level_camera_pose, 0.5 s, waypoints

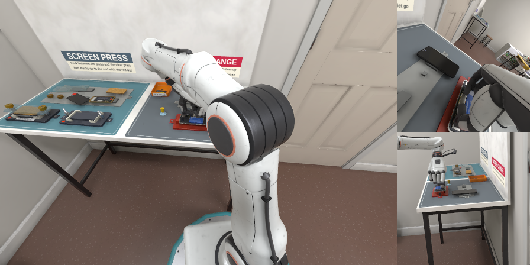R -7 430 529, 0 100 0, 99 1 -13, 15, tips 24 41 155, 25 91 156, 9 64 89, -14 60 79, -31 60 72. Camera 454, 0 71 71, 100 0 0
R498607382500600500599501487015t500500500i500500500m500500500r500500500l500500500

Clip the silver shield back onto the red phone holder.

R498602382499600500599501487025t499493500i499507500m500499508r500499503l501498503
